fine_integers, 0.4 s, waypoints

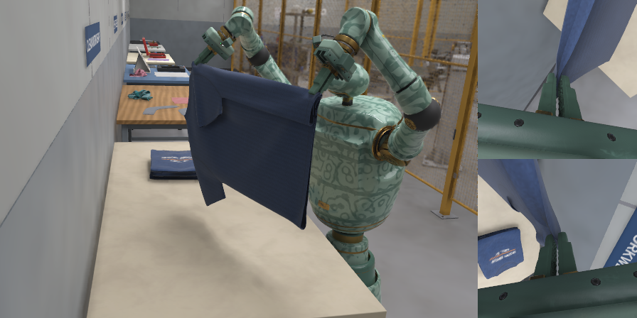R 545 -301 568, 55 -42 -72, 80 0 60, 5. L 546 311 563, 60 0 -80, -80 0 -60, 6. Base. Camera 1345 1164 741, -54 -79 -30, -84 55 5
54505,-30059,56752,18052,15648,1926,495,54617,31103,56308,-18554,18469,-6188,556,0,0,0

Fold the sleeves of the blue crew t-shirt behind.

54562,-30112,56718,18076,15615,1895,235,54660,31123,56301,-18524,18475,-6170,303,1600,2830,-2064
